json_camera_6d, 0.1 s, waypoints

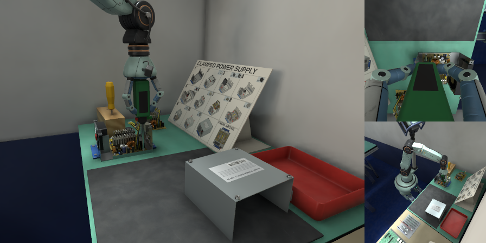R -121 -42 711, 1 96 29, -100 -2 9, 40, tips 0 -28 145, 26 16 146, -22 12 145. Base. Camera 330, 1 -95 -31
{"arm": {"position": [-0.121, -0.042, 0.711], "rotation": [-0.093, 0.293, -0.952, -0.996, -0.022, 0.090], "gripper": 0.040, "thumb": [0.000, -0.028, 0.145], "index": [0.026, 0.016, 0.146], "middle": [-0.022, 0.012, 0.145]}, "base": [0.000, 0.000, 0.000]}

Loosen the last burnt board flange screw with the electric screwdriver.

{"arm": {"position": [-0.121, -0.055, 0.706], "rotation": [-0.093, 0.293, -0.952, -0.996, -0.029, 0.089], "gripper": 0.025, "thumb": [0.000, 0.001, 0.131], "index": [-0.010, -0.007, 0.122], "middle": [0.011, -0.006, 0.123]}, "base": [0.000, 0.000, 0.000]}
